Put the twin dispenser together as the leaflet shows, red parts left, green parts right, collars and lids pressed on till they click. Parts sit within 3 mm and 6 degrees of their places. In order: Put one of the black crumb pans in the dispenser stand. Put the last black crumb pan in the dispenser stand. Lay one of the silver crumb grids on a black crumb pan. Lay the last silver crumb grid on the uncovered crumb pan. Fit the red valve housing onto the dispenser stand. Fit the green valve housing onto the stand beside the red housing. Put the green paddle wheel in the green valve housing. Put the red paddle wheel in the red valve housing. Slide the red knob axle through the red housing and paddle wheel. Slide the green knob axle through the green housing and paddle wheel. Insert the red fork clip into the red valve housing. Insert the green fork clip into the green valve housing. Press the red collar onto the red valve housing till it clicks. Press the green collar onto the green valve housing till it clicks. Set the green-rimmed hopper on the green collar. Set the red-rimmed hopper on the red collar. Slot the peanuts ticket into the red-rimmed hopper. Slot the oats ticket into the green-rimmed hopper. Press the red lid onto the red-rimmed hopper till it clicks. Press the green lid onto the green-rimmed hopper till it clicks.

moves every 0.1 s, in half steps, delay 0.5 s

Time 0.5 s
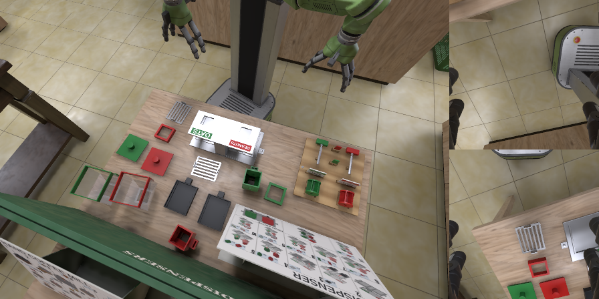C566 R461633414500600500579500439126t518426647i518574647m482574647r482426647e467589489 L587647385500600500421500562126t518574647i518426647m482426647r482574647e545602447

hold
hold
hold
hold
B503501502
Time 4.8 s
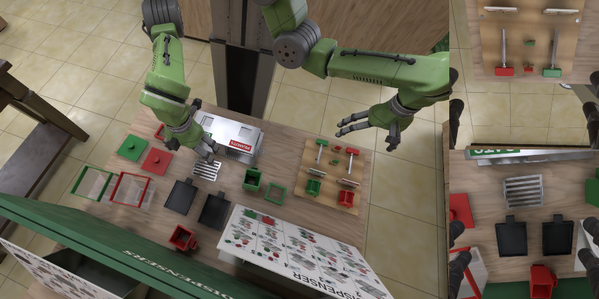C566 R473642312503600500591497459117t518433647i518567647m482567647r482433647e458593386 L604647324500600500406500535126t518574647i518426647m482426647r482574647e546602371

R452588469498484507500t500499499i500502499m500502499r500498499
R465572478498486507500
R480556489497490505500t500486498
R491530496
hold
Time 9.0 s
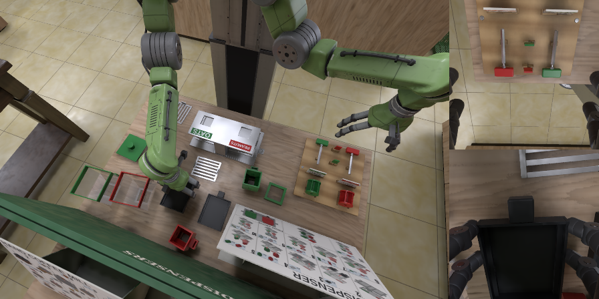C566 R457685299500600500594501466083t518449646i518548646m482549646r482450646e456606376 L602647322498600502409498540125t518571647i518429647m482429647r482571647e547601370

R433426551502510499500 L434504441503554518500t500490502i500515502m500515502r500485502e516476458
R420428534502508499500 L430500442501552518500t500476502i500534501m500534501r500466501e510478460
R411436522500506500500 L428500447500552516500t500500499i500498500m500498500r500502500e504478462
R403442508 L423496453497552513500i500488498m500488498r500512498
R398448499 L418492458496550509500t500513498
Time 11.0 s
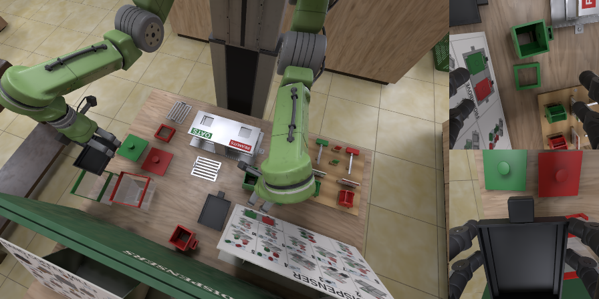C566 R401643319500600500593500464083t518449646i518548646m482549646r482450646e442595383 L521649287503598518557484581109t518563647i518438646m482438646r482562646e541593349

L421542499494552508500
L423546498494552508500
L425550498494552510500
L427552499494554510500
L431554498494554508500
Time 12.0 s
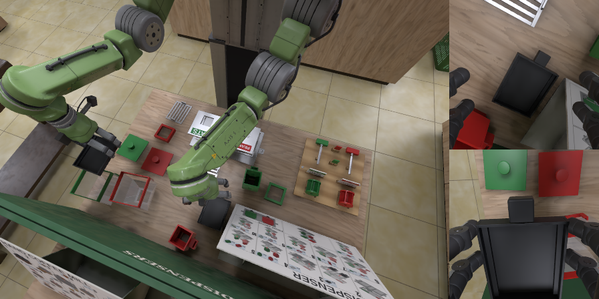C566 R401643319500600500593500464083t518449646i518548646m482549646r482450646e442595383 L478671286504600506600496503109t518563647i518438646m482438646r482563646e524602341

L502510499497506503500
hold
hold
L502498501
hold
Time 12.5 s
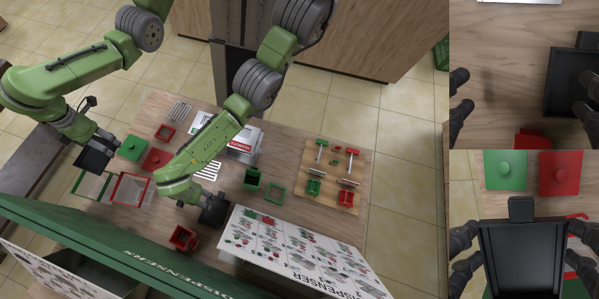C566 R401643319500600500593500464083t518449646i518548646m482549646r482450646e442595383 L467683285501600501594499467109t518563647i518438646m482438646r482563646e519603339

R502498501
R504498501 L503496503
hold
L502498501
hold
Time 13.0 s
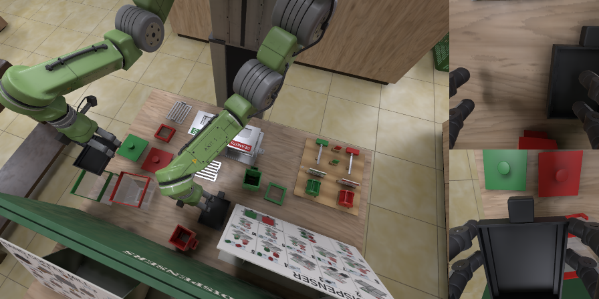C566 R401643319500600500593500464083t518449646i518548646m482549646r482450646e442595383 L467685285500600500593500464109t518563647i518438646m482438646r482563646e519604340

hold
L501520502
L498542501
L495546504
L486534504500500500500
L480520510e481498491
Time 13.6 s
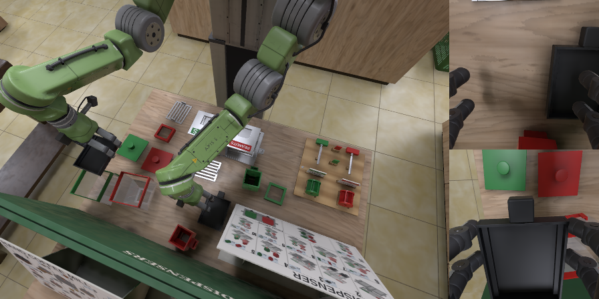C566 R402643319500600500593500464083t518449646i518548646m482549646r482450646e442595383 L467684285500600500594500465109t518563647i518438646m482438646r482563646e519604340

R502498501 L472506512e480496495
L471498514e481494497
L473494514
L488486508
L506474500
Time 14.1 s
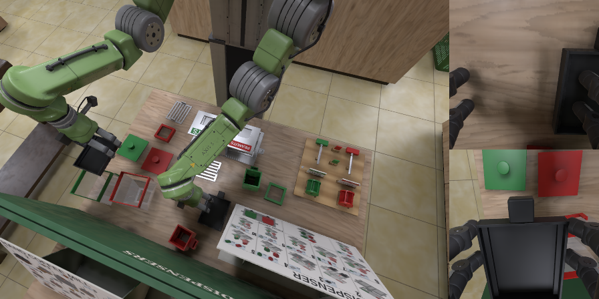C566 R402643319500600500593500464083t518449646i518548646m482549646r482450646e442595383 L466693285501600500594500465109t518563647i518438646m482438646r482563646e516603337

L538468494
L562466491
L584472490
L592476489
L583484492
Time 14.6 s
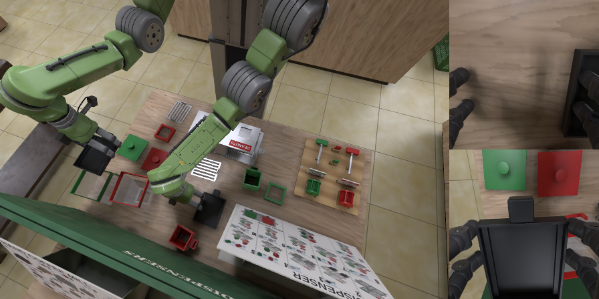C566 R402643319500600500593500464083t518449646i518548646m482549646r482450646e442596383 L459693288501600500593499465109t518563647i518438646m482438646r482563646e512602337

L561490494
L534494495
hold
hold
hold
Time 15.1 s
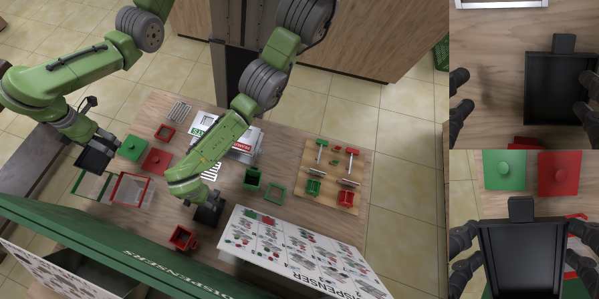C566 R402643319500600500593500464083t518449646i518548646m482549646r482450646e442596383 L477685285500600500594500465109t518563647i518438646m482438646r482563646e527607344

L507516502t500495500i500503500m500503500r500497500
L509534502t500493500i500505500m500505500r500494500
L509544502i500505500m500505500
L504540501i500505500m500505500r500494500
L502532501i500506500m500506500r500494500
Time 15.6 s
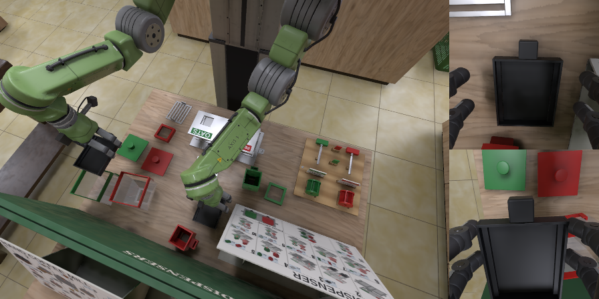C566 R402643319500600500593500464083t518449646i518548646m482549646r482450646e442596383 L482684284500600500594500465109t518563647i518438646m482438646r482563646e529608345

L501520502i500506500m500506500r500494500
Lt500498500i500506500m500506500r500494500
Lt500497500i500506500m500506500r500494500
L502498501t500496500i500506500m500506500r500499500
Lt500496500i500500501m500501500
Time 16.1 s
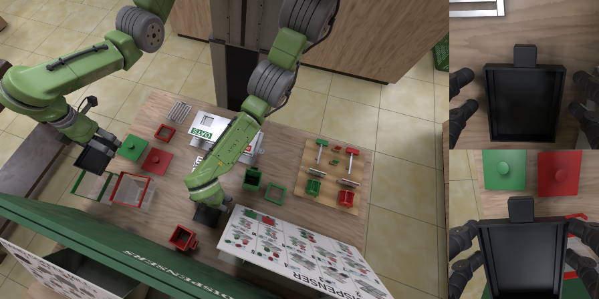C566 R402643319500600500593500464083t518449646i518548646m482549646r482450646e442596383 L484692284500600500594500465098t518556647i518443646m482443646r482557646e528609344

L502492499t500501500i500501500m500501500r500498500
L501484502t500486500i500522499m500521499r500476499
L501472502t500472498i500544492m500543493r500456493
L502466501t500460493i500556483m500556483r500443484
L502462499r500443484
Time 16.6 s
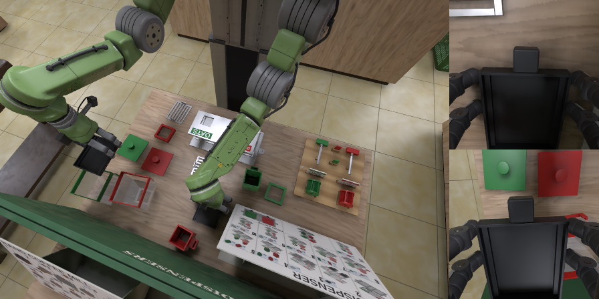C566 R402643319500600500593500464083t518449646i518548646m482549646r482450646e442596383 L483694284500600500594500465088t518553647i518449646m482449646r482552646e528609343

L502468501m500554484
L501480502
Lt500462493
hold
hold
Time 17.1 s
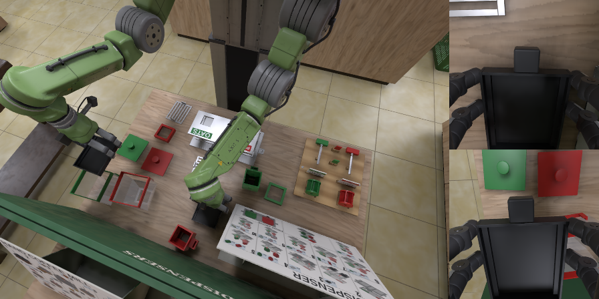C566 R402643319500600500593500464083t518449646i518548646m482549646r482450646e442596383 L484689284500600500594500465083t518551647i518452647m482452646r482551646e529608345

L507474517
L516446535498502499500
L526422551e535504553
R503496503498500501500 L538410556e539502554
L547404551e540492549
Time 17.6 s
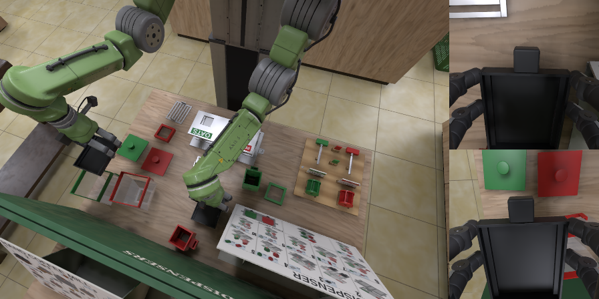C566 R402643319500600500593500464083t518449646i518548646m482549646r482450646e442596383 L484686284500600500594500465083t518550646i518452647m482452646r482551646e529608345

L553406542502498499500
L546422531
L534440520
L519466509
hold
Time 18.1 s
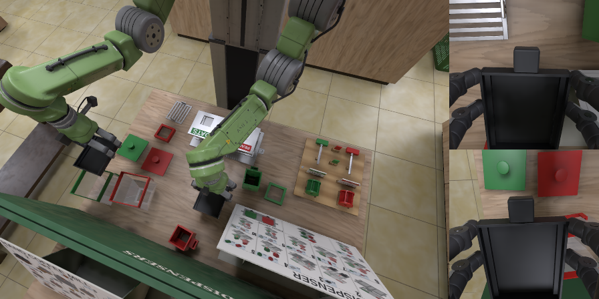C566 R402643319500600500593500464083t518449646i518548646m482549646r482450646e442596383 L488672293501600498593499464083t518550646i518452647m482452646r482550646e536609355

L502498501502500499500
hold
B499500500
L501498504 B492502500
B478506500
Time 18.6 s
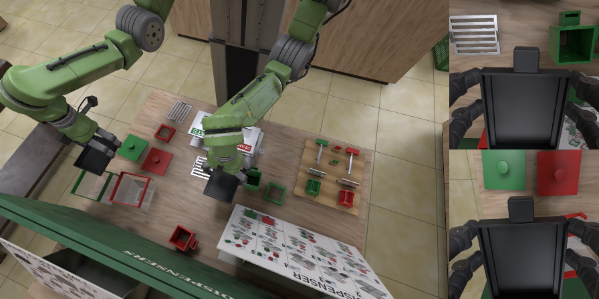C566 R402643319500600500593500464083t518449646i518548646m482549646r482450646e442595383 L498654300500600498594499465083t518550646i518452647m482452646r482550646e542605362

B462510500
B451513500
R512490515 B444514500
B443515500
B448513500
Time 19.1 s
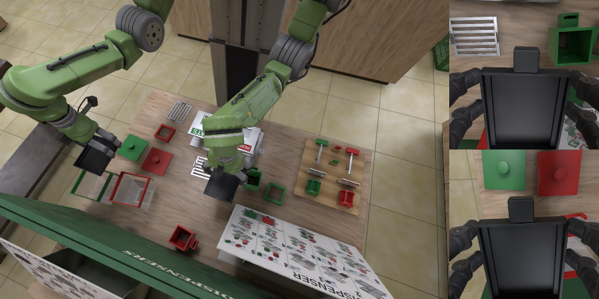C566 R402643319500600500593500464083t518449646i518548646m482549646r482450646e442595384 L498654300501600500594499465083t518550646i518452647m482452646r482550646e543604363

B459511500
B473507500
hold
hold
hold
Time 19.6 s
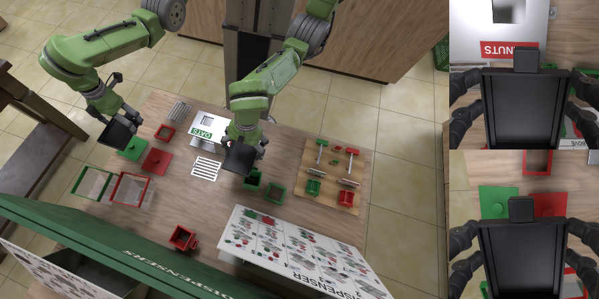C566 R417642341500600499593500464083t518449646i518548646m482549646r482450646e457595405 L513654322500600499594499465083t518550646i518452646m482452646r482550646e557604384

hold
hold
hold
hold
hold
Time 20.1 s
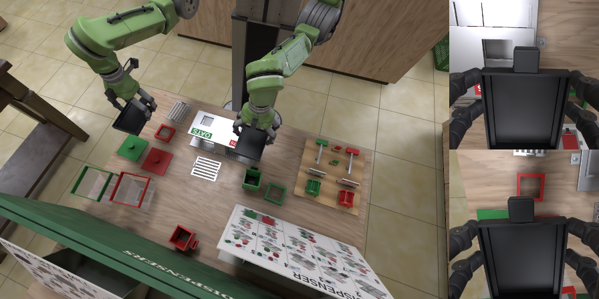C566 R424642351500600499593500464083t518449646i518548646m482549646r482450646e464595414 L520654332500600499594499465083t518550646i518452646m482452646r482550646e564604393

hold
hold
L501498504
L507494527
L515494554499498504500
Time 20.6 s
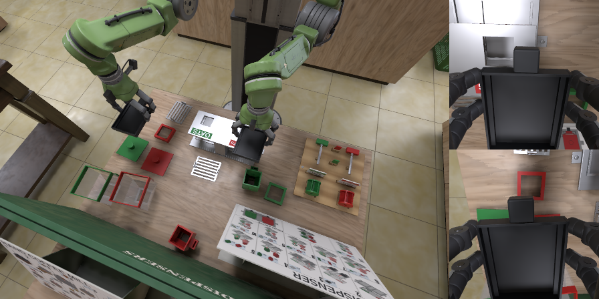C566 R424643351500600499593500464083t518449646i518548646m482549646r482450646e464595415 L520654332501600499594499465083t518550646i518452646m482452646r482550646e564604394

L520498580500498506500
L523504593500496506500
L523510601500496506500
L523514601500496506500
L521522600499498504500
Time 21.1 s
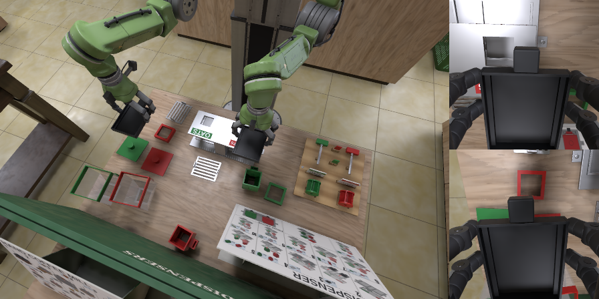C566 R423643350500600500593500464083t518449646i518548646m482549646r482450646e464595415 L520654333501600499594499465083t518550646i518452646m482452646r482550646e565604395

L519532594499498504500
L515550587
L509566572500500500500
L498578538499502496500
L488580503500502494500
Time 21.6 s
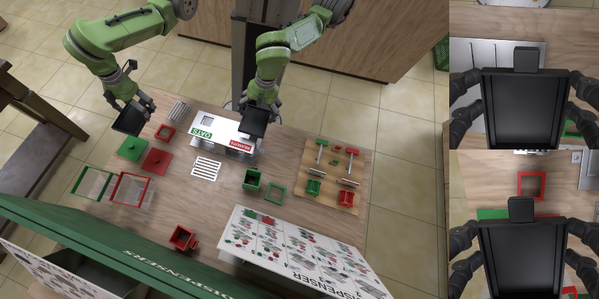C566 R424643350500600499593500464083t518449646i518548646m482549646r482450646e464595415 L525655356495600498595504468083t518550646i518452646m482452646r482550646e580603413

L479578470502504493500
L477572452504504493500
L482556455503504495500
L488540470501502498500
L496522486
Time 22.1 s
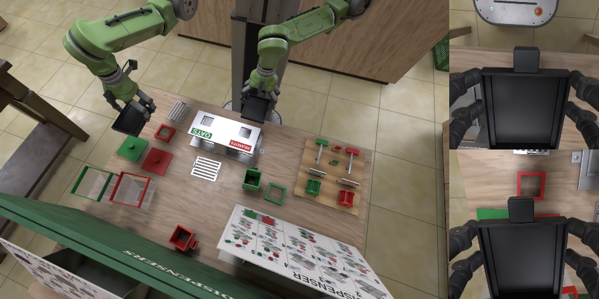C566 R424643350500600499593500464083t518449646i518548646m482549646r482450646e464595415 L528669375495600496595503468083t518550646i518452646m482452646r482550646e596602418

hold
hold
L502498501
hold
hold
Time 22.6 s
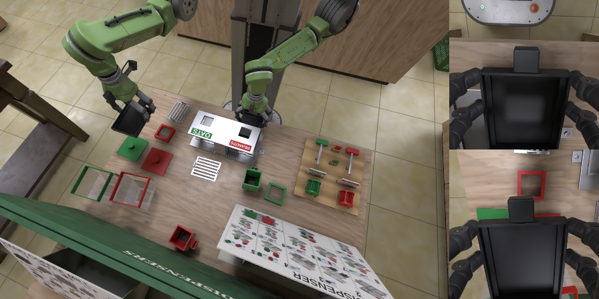C566 R423643350500600500593500464083t518449646i518548646m482549646r482450646e464595415 L523686366501600499594499465083t518551646i518452646m482452646r482550646e584609412

L501500502
L501504502
Le498518501
hold
hold
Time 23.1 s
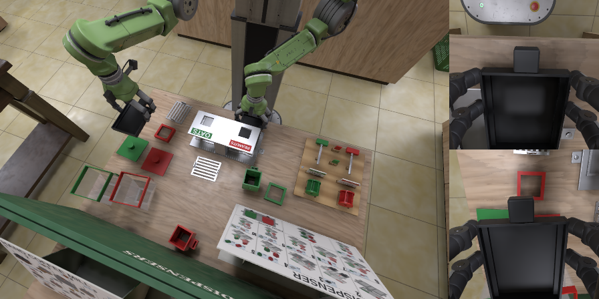C566 R424643350500600499593500464083t518449646i518548646m482549646r482450646e464595415 L523687365501600499594499465083t518551646i518452646m482452646r482550646e583609411

hold
L498504499
L495512495
L495516491
L495516489
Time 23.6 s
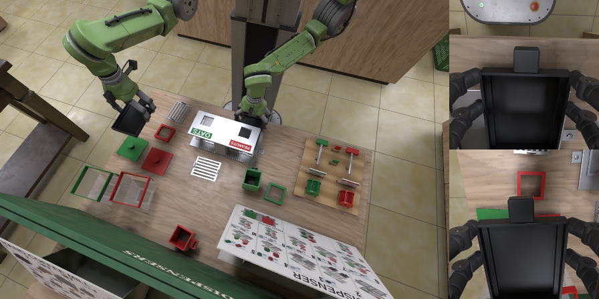C566 R424643350500600499593500464083t518449646i518548646m482549646r482450646e464595415 L523688365501600499594499465083t518550646i518452646m482452646r482550646e583611411

L495512489
L497508490
L497502488
L497500488
L497500490
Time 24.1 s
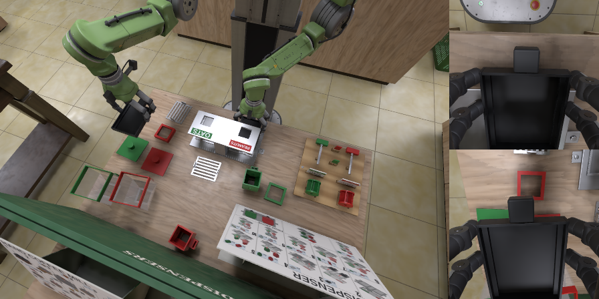C566 R424643350500600499593500464083t518449646i518548646m482549646r482450646e464595415 L522691363501600499594499465083t518551646i518452646m482452646r482550646e581612410

hold
hold
L501500502
Lt500471497i500542491m500543491r500456492
Lt500490500i500515500m500515500r500484500
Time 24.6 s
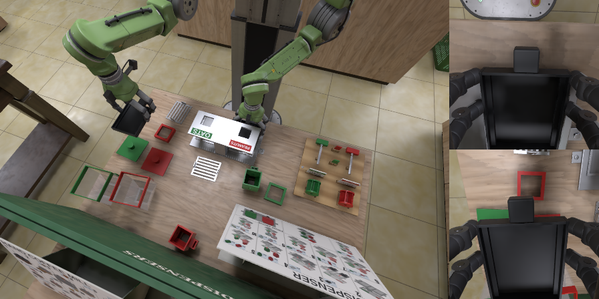C566 R424643350500600499593500464083t518449646i518548646m482549646r482450646e464595415 L521692360501600499594499465083t518551646i518452646m482452646r482551646e579612409

L500502500t500501500i500499500m500499500r500501500
Lt500501500i500499500m500499500r500501500
L500500500t500501500i500499500m500498500r500501500
Lt500502500i500499500m500498500r500501500
Lt500505500i500495500m500495500r500505500
Lt500508500i500491500m500491500r500509500
L504500505t500505500i500492500r500507500
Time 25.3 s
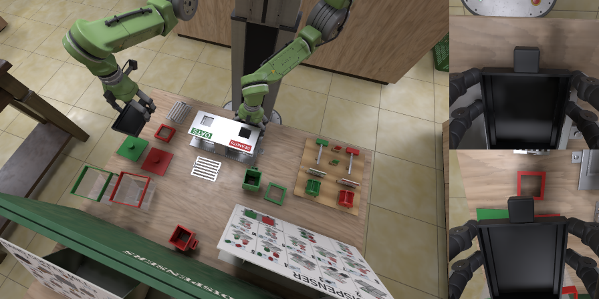C566 R424643350500600499593500464083t518449646i518548646m482549646r482450646e464595415 L521692360500600499594499465087t518553646i518450647m482450646r482552646e578612408

L511498524t500502500i500496500m500496500r500502500
L519498547t500499500
L518498557
L511500557502502501500
L487502545
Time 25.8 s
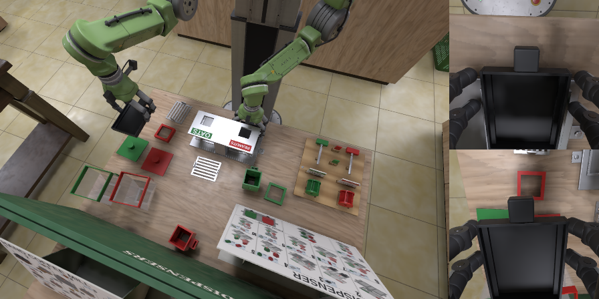C566 R424643350500600499593500464083t518449646i518548646m482549646r482450646e464595415 L520692360501600499594499465100t518559647i518443647m482443647r482559646e578612408

L467504530
L462502498
L470500473
L480500466
L491500475
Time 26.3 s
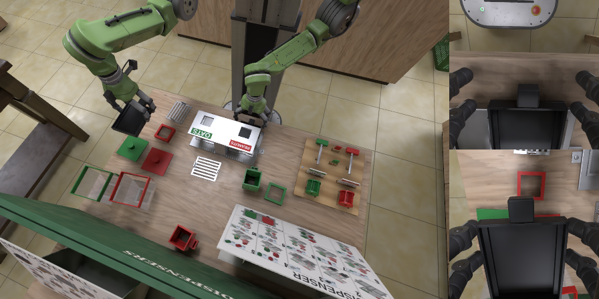C566 R424643350500600499593500464083t518449646i518548646m482549646r482450646e464595415 L523692371500600500594499465102t518559646i518441647m482440646r482560646e585611412

L499498488
hold
L499498498
hold
R505498503 L501496502
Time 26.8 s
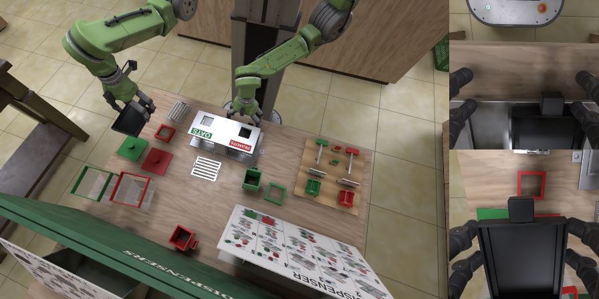C566 R424643350500600500593500464083t518449646i518548646m482549646r482450646e464595415 L516692368500600500594500465102t518559647i518441647m482440646r482560646e580612407

R525496514 L504480514e514500507
R552496530 L511460526e526496512
R580500544498502501500 L523438523500504500500
R598504556 L532422512500506500500
R604508561 L535414484502508499500
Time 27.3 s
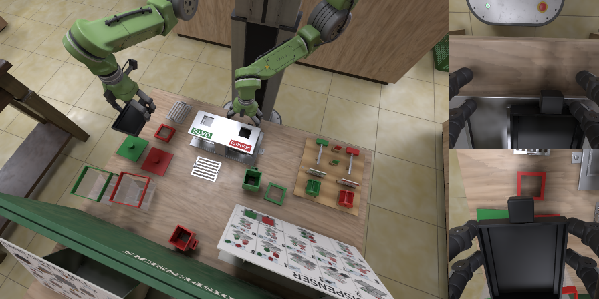C566 R424643350500600499593500464083t518449646i518548646m482549646r482450646e464595415 L516692367500600500594500465102t518559647i518441647m482440646r482559646e579612407

R603510559499500498500 L537412461501508498500
R601514558499502498500 L537418438501506496500
R597518559 L538428425501504496500
R595524561e510510584 L536440411501502496500e474494495
R594530564501502498500 L536454405498498494500e450500468
